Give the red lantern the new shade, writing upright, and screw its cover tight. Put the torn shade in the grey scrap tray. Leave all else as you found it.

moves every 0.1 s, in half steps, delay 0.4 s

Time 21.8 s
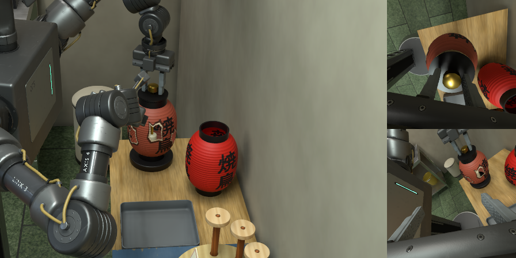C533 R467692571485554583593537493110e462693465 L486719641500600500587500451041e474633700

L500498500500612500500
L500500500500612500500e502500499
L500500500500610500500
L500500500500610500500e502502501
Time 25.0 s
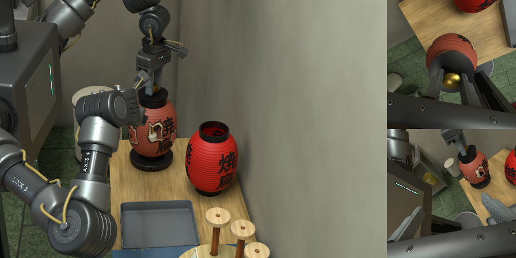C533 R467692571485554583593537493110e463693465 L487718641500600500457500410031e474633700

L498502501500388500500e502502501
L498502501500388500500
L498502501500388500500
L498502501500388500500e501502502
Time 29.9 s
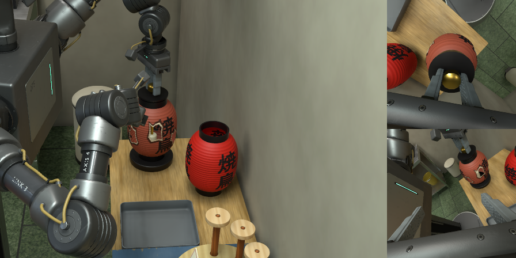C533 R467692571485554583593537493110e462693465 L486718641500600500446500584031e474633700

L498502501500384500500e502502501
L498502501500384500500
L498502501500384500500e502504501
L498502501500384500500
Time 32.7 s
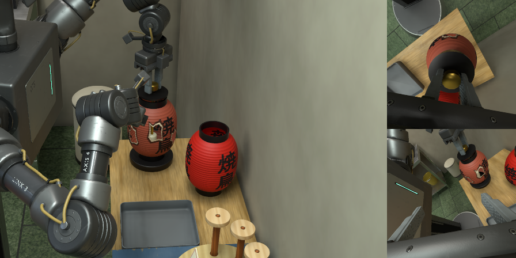C533 R467692571485554583593537493110e463693465 L486717641500600500564500577031e473632700

R527528602479522492500e567426601 L477472582e436492572
R529530608476524491500e556404606 L473486602e421496583
R530530604476524491500e546402616 L468492608e413502583
R529530600476524491500e535404627 L466494607e405504577
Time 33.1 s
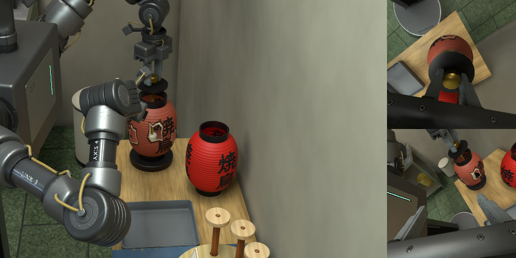C533 R470695580492559580593534484096e469690471 L485710643500600500564500577031e469629702

R531530599478524490500e523408637 L468494606e400502569
R529530602478524490500e509408644 L468494608e397504559
R529530602478524490500e496416650 L469496604e404506548
R529530602478522490500e486436653 L472496592e415508537
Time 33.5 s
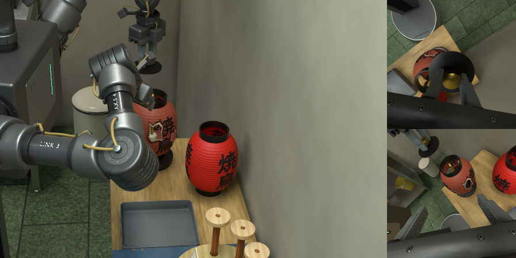C533 R477702604509573567590523462096e483669501 L479707667500600499564501577031e449629722

R528526596481520491500e478450645 L479496574e432504523
R526524584484518495500e467454630 L485496555e447498510
R523518568488514495500e467466604 L492496534e465492502
R515512550493510496500e477486576 L496496514
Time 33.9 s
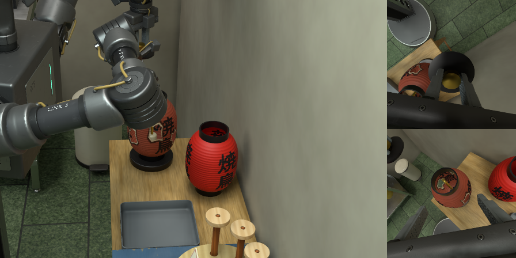C533 R482708623523581554584511447096e484655523 L473707686500600499564501577031e433630731

R509506529495506497500
R505502511
R502500501
hold
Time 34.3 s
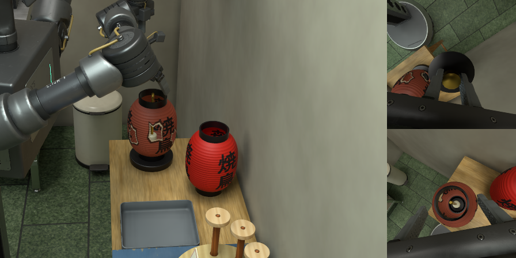C533 R487713640531585541578502438096e478646550 L470706696500600500564501577031e421631735

hold
R498516501
R500532500
R499542498
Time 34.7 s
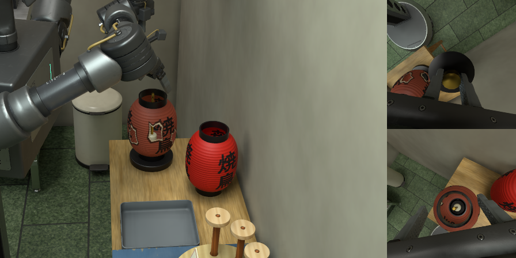C533 R488713642533586539577500436096e476646556 L470706696500600500564500577031e421630735

R499542498
R499536498
R499526498500500500497
R499516498500500500496
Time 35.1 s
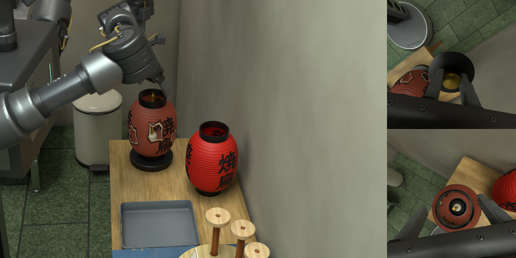C533 R488719642533586540577500436096e478649557 L470706696500600500564500577031e421630735

hold
R500502500500500500497
hold
R498500501500500500497
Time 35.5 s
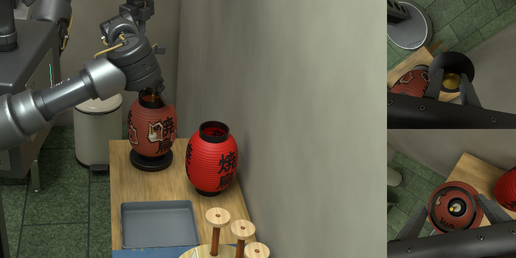C533 R488724642533586540577500436095e479653557 L470706696500600500564500577031e421630735

hold
R499500498500500500497
hold
R500498500500500500497
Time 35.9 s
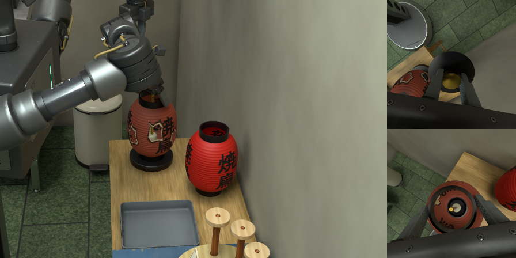C533 R488725642533586540577500436086e479653557 L470706696500600500564500577031e421630735

R500498500
hold
hold
R499488498
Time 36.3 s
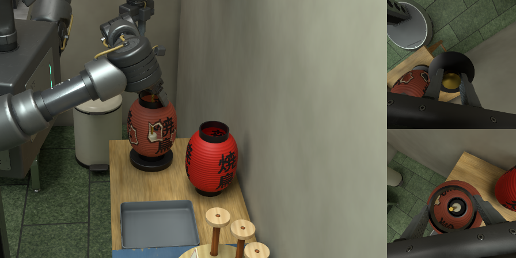C533 R488725642533586540577500436082e479653557 L470706696500600500564500577031e421630735

R499472498
R500448500500502500497
R498428501500500500496
R500404500500500500508e465430488
R500392500e452414486
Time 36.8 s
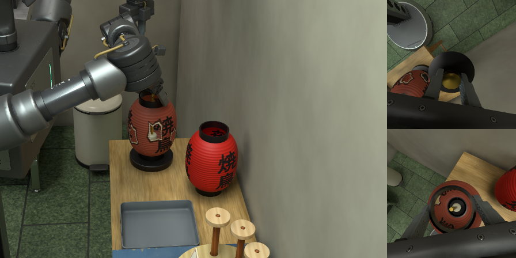C533 R488724642533586539577500436081e479653557 L470706696500600500564500577031e421630735

R499384498e450418488
R498384499500500500508
R500384500
R501384498e439430494
